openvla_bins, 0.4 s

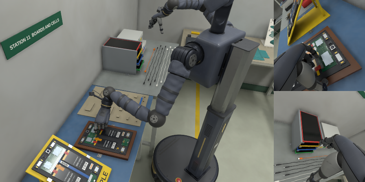R 132 -429 1437, -4 79 61, -67 -48 57, 96, tips 15 -12 123, 21 106 124, 4 106 125, -13 107 122, -28 104 102. L -221 215 1221, -13 75 65, 25 -61 75, 42, tips 14 -7 119, 15 -86 120, 6 -43 74, -10 -40 66, -22 -39 60. Base. Camera 957, 5 -79 -61

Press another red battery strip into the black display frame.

128 128 128 128 128 128 255 128 128 128 128 128 128 128 128 128 128 128 128 128 128 128 131 115 132 135 135 120 114 128 128 128 128 128 128 128 128 128 128 128 128 128 128 128 128 128 128
